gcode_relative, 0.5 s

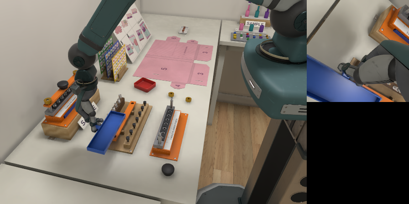R 588 54 927, -57 20 -80, 75 -27 -60, 0, tips 48 48 119, 20 46 120, 5 42 113. Base. Camera 365 656 1486, 6 -79 -60, -100 -8 0

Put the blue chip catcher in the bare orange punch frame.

G91 G1 X-44.1 Y-15.9 Z0.1 A0.1 B0.1 C42.9 S0.0
